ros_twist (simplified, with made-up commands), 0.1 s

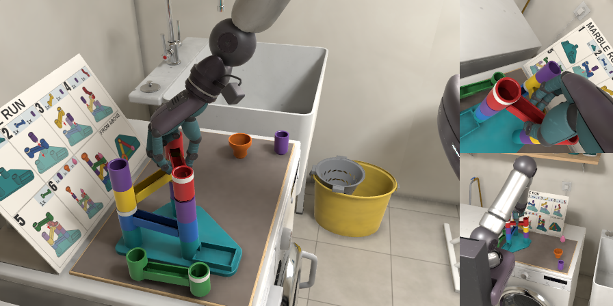R 594 41 1043, -1 -1 -100, 90 43 -1, 20, tips 16 27 124, 24 62 125, 6 62 126, -10 43 56, -22 42 51. Base. Camera 376 647 1505, 16 -81 -57, -98 -18 -2

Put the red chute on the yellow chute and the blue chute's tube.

twist: {linear: {x: -0.001, y: 0.002, z: -0.021}, angular: {x: 0.00, y: 0.00, z: 0.00}}
gripper: {position: 0.005}
thumb: {thumb_x: 0.000, thumb_y: 0.000, thumb_z: 0.000}
index: {index_x: 0.000, index_y: 0.000, index_z: 0.000}
middle: {middle_x: 0.000, middle_y: 0.000, middle_z: 0.000}
ring: {ring_x: 0.000, ring_y: 0.000, ring_z: 0.000}
little: {little_x: 0.000, little_y: 0.000, little_z: 0.000}
cmd_vel: {linear: {x: 0.000, y: 0.000}, angular: {z: 0.00}}
